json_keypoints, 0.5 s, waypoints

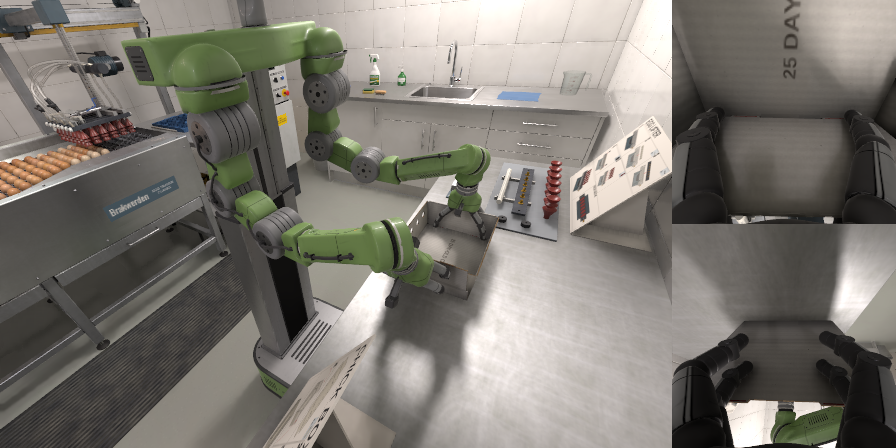R 501 -105 122, 6 62 -78, -100 4 -5, 78, tips 18 -47 146, 18 47 147, -18 47 146, -18 -47 146. L 516 274 17, 1 14 -99, -100 2 0, 126, tips 19 75 146, 18 -75 147, -18 -74 147, -18 74 147. Base. Camera 634 -604 623, -47 67 -57, 84 53 -8
{"right": {"points": [493.6, -179.5, 215.6, 550.1, -107.5, 123.8, 451.9, -103.3, 119.3], "thumb": [18.2, -47.0, 146.2], "index": [18.4, 47.5, 146.9], "middle": [-18.4, 46.9, 146.3], "ring": [-18.4, -46.8, 146.4]}, "left": {"points": [515.1, 256.9, 136.3, 443.0, 275.5, 17.2, 589.1, 272.3, 17.8], "thumb": [18.8, 75.3, 146.0], "index": [18.4, -74.6, 146.5], "middle": [-18.4, -73.9, 146.7], "ring": [-18.4, 73.5, 147.2]}, "base": [0.0, 0.0, 0.000]}

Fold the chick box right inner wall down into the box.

{"right": {"points": [497.2, -157.6, 226.0, 551.1, -89.6, 129.6, 452.4, -86.4, 127.2], "thumb": [18.2, -47.1, 146.2], "index": [18.4, 47.2, 146.9], "middle": [-18.4, 47.0, 147.3], "ring": [-18.4, -47.4, 146.3]}, "left": {"points": [514.7, 256.7, 130.5, 446.0, 276.5, 11.7, 585.1, 273.7, 12.2], "thumb": [17.7, 72.2, 147.0], "index": [18.4, -73.6, 147.1], "middle": [-18.4, -74.7, 146.7], "ring": [-18.4, 73.5, 146.2]}, "base": [0.1, 0.2, 0.000]}
